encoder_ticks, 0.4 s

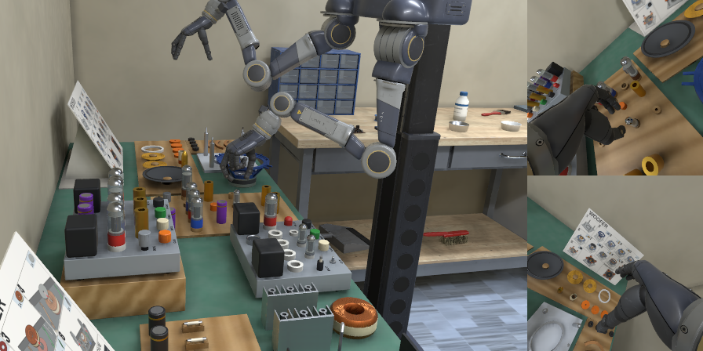R joints 11 63 23 89 -4 -115 -32, 540 -377 375, 0 0 -100, 100 0 0, 96, tips 15 -12 123, 21 106 124, 4 106 125, -13 107 122, -28 104 102. L joints 26 10 -54 104 -10 -77 30, 463 84 100, 0 0 -100, -100 0 0, 32, tips 15 -23 124, 24 -70 125, 6 -70 125, -10 -40 66, -21 -40 59. Torso joints 694. Base. Camera 774 1480 595, -25 -91 -33, -97 25 6
2173,2761,2315,3060,1997,735,1686,96,15,-12,123,21,106,124,4,106,125,-13,107,122,-28,104,102,2341,2167,1433,3226,1938,1170,2387,32,15,-23,124,24,-70,125,6,-70,125,-10,-40,66,-21,-40,59,694,0,0,2048

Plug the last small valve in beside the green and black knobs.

2173,2761,2315,3059,1997,736,1686,96,15,-12,123,21,106,124,4,106,125,-13,107,122,-28,104,102,2344,2140,1433,3188,1918,1225,2389,32,15,-23,125,24,-71,125,6,-70,125,-10,-40,66,-21,-40,59,694,0,0,2048
